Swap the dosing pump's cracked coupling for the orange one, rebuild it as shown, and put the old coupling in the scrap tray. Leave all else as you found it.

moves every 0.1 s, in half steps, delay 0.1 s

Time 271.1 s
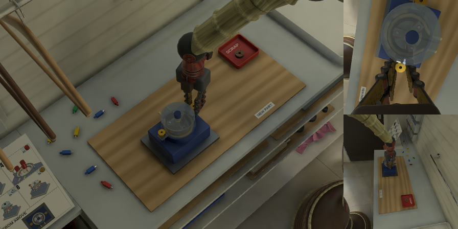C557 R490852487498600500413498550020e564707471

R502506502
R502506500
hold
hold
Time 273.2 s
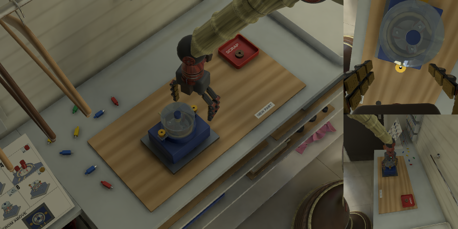C557 R490854486498600500414499550122e563708471

hold
hold
hold
hold
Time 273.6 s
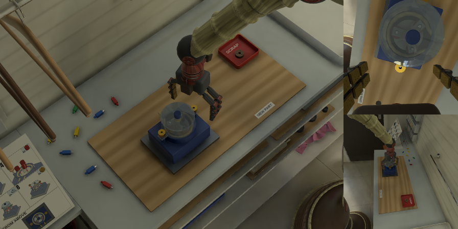C557 R490854487498600500414498550131e562708471

hold
hold
R504494499
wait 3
R490500503500484502500
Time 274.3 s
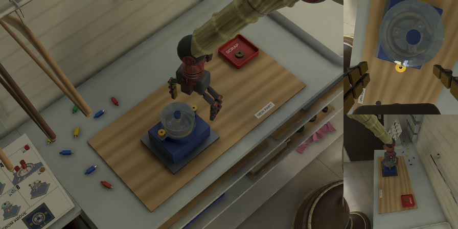C557 R490854487498600500414498550131e563708471

R477504507500470502500
R471508508500464500500
R471506508500464500500
R473506508500464500500
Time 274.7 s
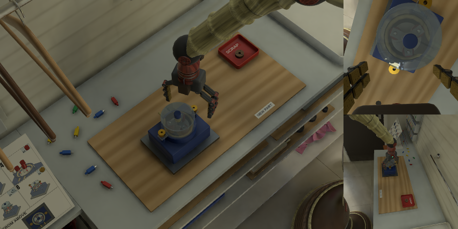C557 R486855488498600500406498534131e560711472

R473504510500464502500
R473504510500464502500
R475504508500466502500
R479500505500480502500
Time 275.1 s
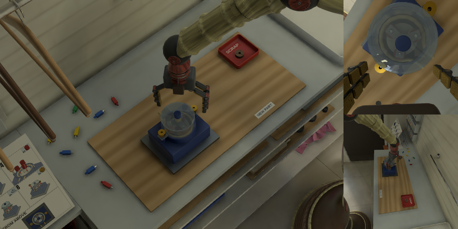C557 R480857490498600499400498507131e557717473

R486498500
R494496489
R498496476
R499494468
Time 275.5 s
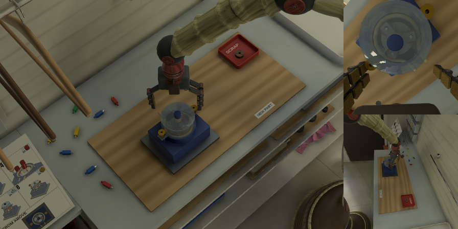C557 R476858490498600499400498498132e555719473

R499494466
R501496467
R502496469500500500500
R499496480
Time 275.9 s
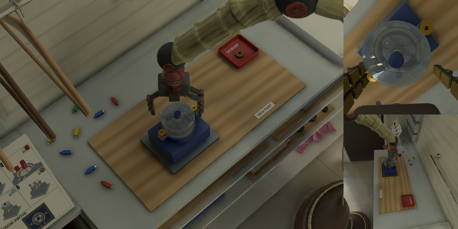C557 R476858483498600500400498498132e555718469

R499494492
hold
hold
R506494497
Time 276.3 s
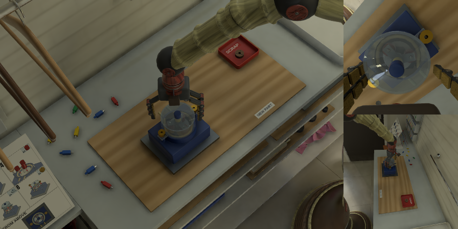C557 R476858480498600500400498498132e555718468

R510494502
R510496537
R505496572
R497496561
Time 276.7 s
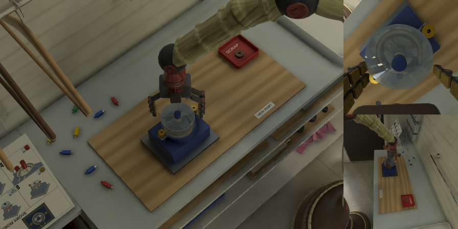C557 R477858485498600500400498498131e555718469

R493496521
R496496484
R500494470
R501494465
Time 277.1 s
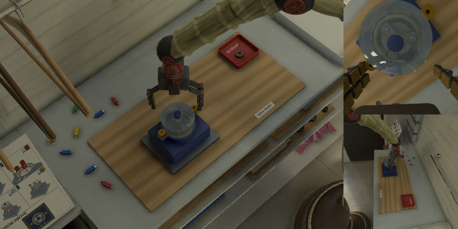C557 R476858489498600499400498498132e555719473

R499494466
R501496467
R502494469
R505494477
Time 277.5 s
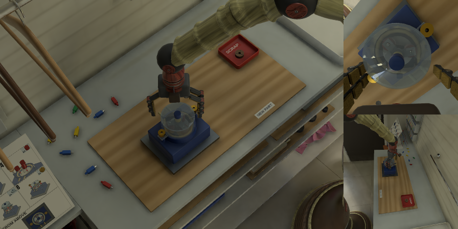C557 R476858482498600500400498498132e555718469

R509494493
R509496535
R505496572
R497496561
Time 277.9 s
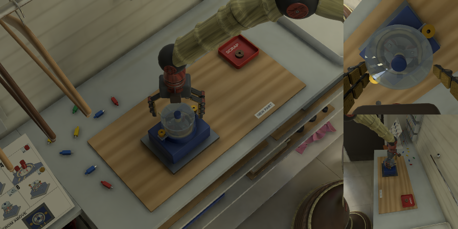C557 R477858485498600500400498498131e555718469

R493496521
R496496486
R500496470
R501494464
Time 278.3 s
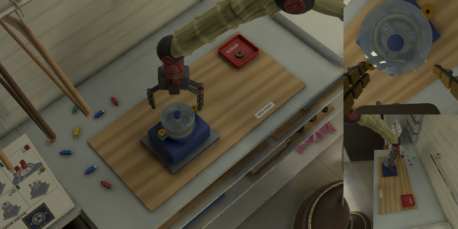C557 R476858489498600499400498498132e555719473

R501494465
R499494468
R502496469
R507496477
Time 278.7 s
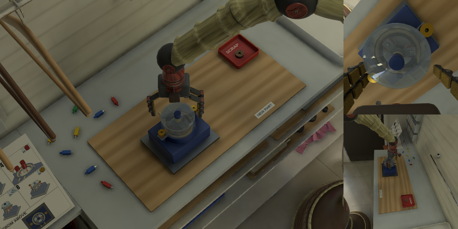C557 R476858482498600500400498498132e555718469

R509494493
R509496535
R505496572
R497496561
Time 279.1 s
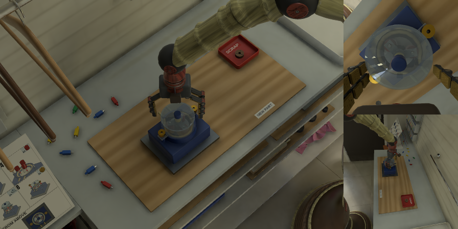C557 R477858485498600500400498498131e555718469

R493496521
R496496486
R500496470
R501494465
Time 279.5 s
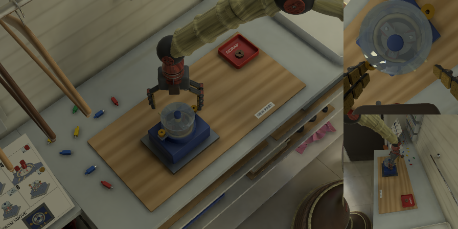C557 R476858489499600499400499498132e555719473

R499494466
R501494467
R502496469
R507494477
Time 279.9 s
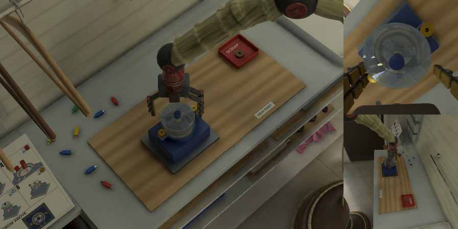C557 R476858482498600500400498498132e555718469

R509494493
R509496535
R505496572
R497496561
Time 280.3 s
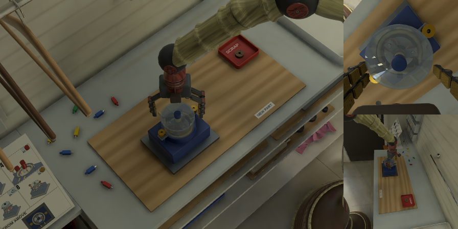C557 R477858485498600500400498498131e555718469

R493496521
R496496484
R500496470
R501494465
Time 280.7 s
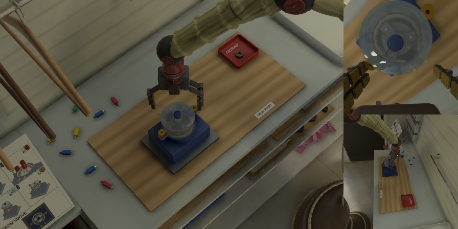C557 R476858489498600499400498498132e555719473

R499494466
R501496467
R502496469
R499494480
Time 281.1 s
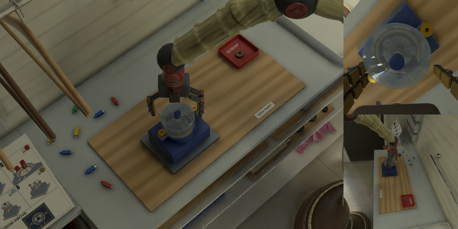C557 R476858482498600500400498498132e555718469

R499494490
R500494498
hold
hold
R506494497
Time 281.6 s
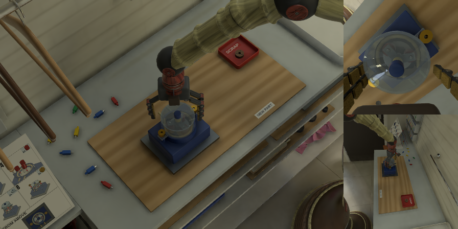C557 R476858481498600500400498498132e555718468

R510494501
R510496537
R505496572
R497496561
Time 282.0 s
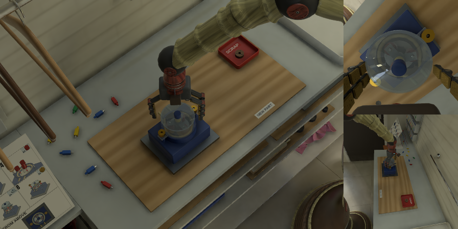C557 R477858483498600500400498498131e555718469

R493496521
R496496486
R500496470
R501494464
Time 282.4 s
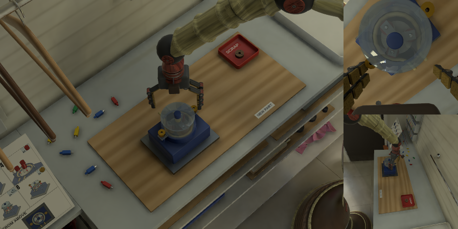C557 R476858490498600499400498498132e555719473

R499494466
R501494467
R502494469
R507494477
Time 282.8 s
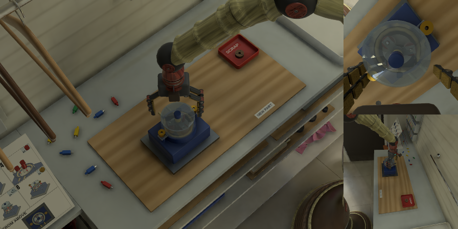C557 R476858483498600500400498498132e555718469

R509496493
R509496535
R505496572
R497496561
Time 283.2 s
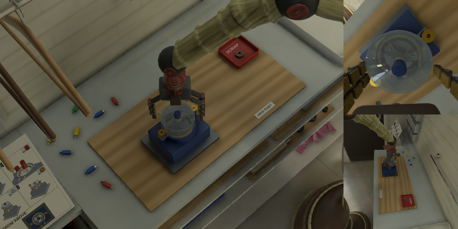C557 R477858483498600500400498498131e555718469

R493498521
R496496486
R500494470
R501492464
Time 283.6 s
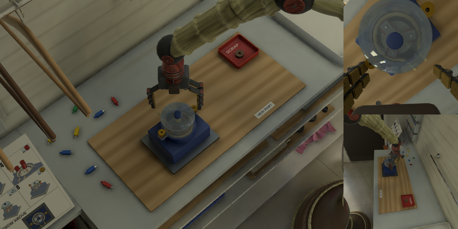C557 R476858490499600499400498498132e555719473

R499494466
R501496467
R502496469
R507494477
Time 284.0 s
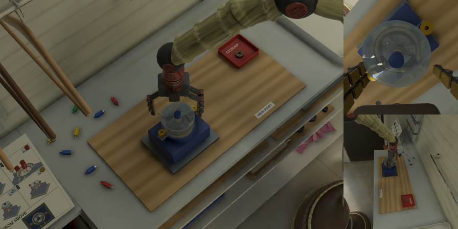C557 R476858483498600500400498498132e555718469

R509494493
R509496535
R505496572
R497496561
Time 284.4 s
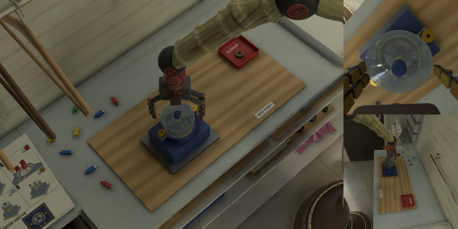C557 R477858483498600500400498498131e555718469

R493496521
R496496484
R500496470
R499494466
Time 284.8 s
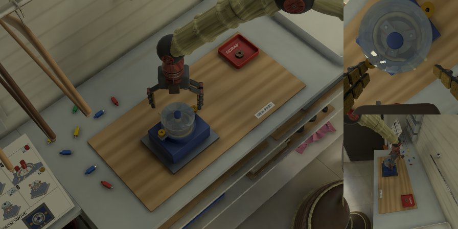C557 R476858490499600499400498498132e555719473

R501494465
R501494467
R502494469
R507494477
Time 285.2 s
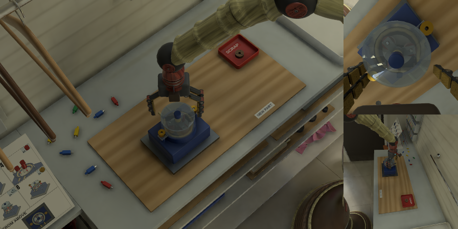C557 R476858483498600500400498498132e555718469

R509494493
R509496535
R505496572
R497496561
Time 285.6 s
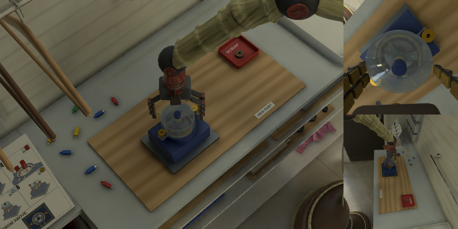C557 R477858483498600500400498498131e555717469

R493498521
R496498484
R500494470
R501492465
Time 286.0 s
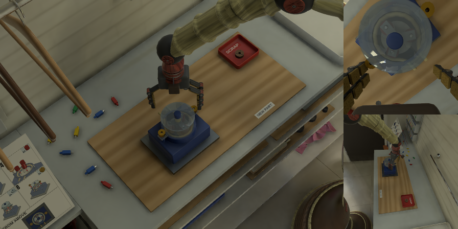C557 R476858490498600499400498498132e555719473

R499494466
R501496467
R502496469
R501496480
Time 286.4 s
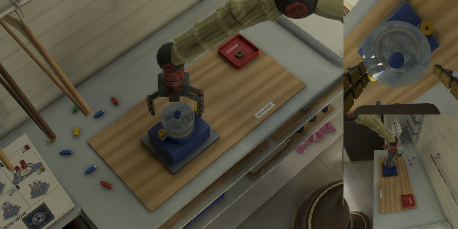C557 R476858483498600500400498498132e555718469

hold
hold
R500494500
hold
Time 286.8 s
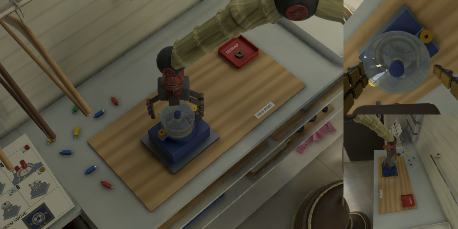C557 R476858481498600500400498498132e555718468

R506494497
R510494501
R509496535
R505496572
R497496561
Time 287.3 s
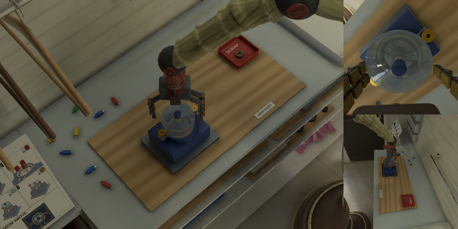C557 R477858483498600500400498498131e555718469

R493496521
R496498484
R500496470
R499494466
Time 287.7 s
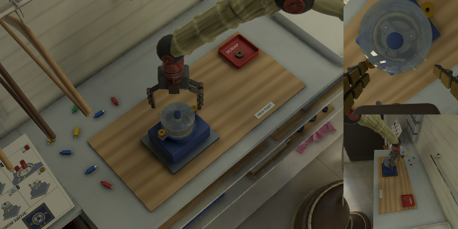C557 R476858490498600499400498498132e555719473

R499494466
R501494467
R502494469
R504494475
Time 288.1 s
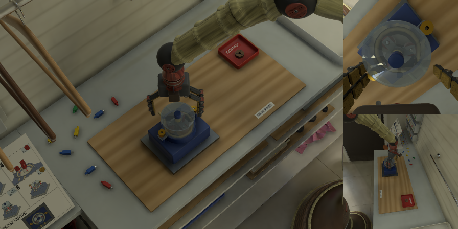C557 R476858483498600500400498498132e555718469

R509494493
R509496535
R505496572
R497496561
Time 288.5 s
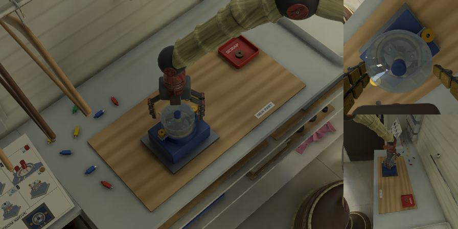C557 R477858483498600500400498498131e555718469

R493496521
R496496484
R500494470
R499492464
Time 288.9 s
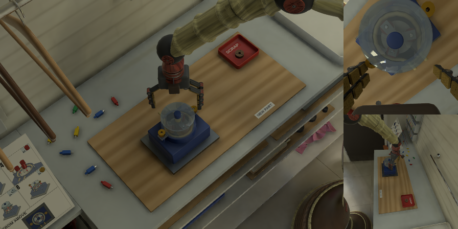C557 R476858490499600499400498498132e555719473

R501494465
R499494468
R502496469
R500496476
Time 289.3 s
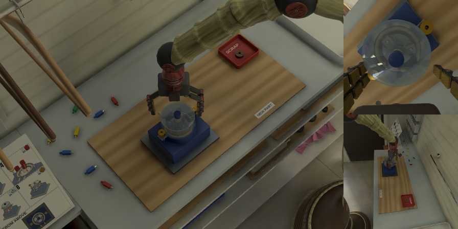C557 R476858484498600500400498497132e555718469

hold
hold
hold
R511490521500512502460
